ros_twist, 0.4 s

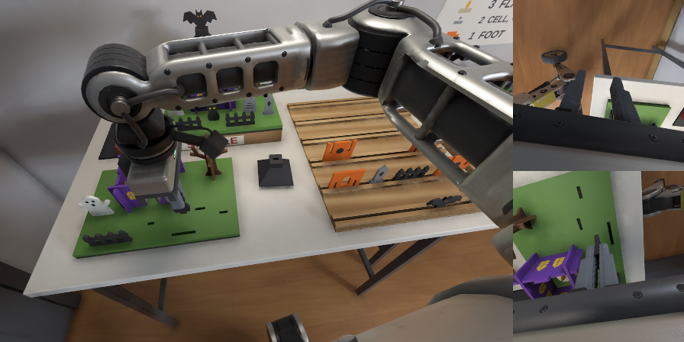R 361 42 100, -1 -1 -100, -99 15 0, 5. L 331 400 167, 0 0 -100, 97 -26 0, 34. Base. Head -17 50. Camera 114 -22 434, 61 -19 -77, -29 -96 0

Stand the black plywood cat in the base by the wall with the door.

right_twist: {linear: {x: 0.042, y: 0.155, z: -0.062}, angular: {x: 0.00, y: 0.00, z: 0.00}}
right_gripper: {position: 0.000}
left_twist: {linear: {x: 0.000, y: 0.000, z: 0.000}, angular: {x: 0.00, y: 0.00, z: 0.00}}
left_gripper: {position: 0.034}
cmd_vel: {linear: {x: 0.000, y: 0.000}, angular: {z: 0.000}}
head: {pan: 0.00, tilt: 0.00}
